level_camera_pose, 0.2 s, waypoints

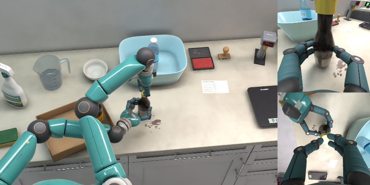R 52 1440 1022, 1 100 1, -26 -1 97, 10, tips 0 -9 144, 12 17 147, -12 19 147. L 51 1546 1021, 51 30 80, 84 1 -54, 47, tips 0 32 145, 12 -33 147, -12 -32 146. Camera 1630, 2 82 58, 100 -2 0
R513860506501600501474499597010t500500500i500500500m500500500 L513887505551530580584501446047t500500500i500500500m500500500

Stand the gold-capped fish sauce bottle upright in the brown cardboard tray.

R513861506501600501475499597000t500526485i500478490m500477490 L513887506550531581585500447032t500472491i500524494m500525492
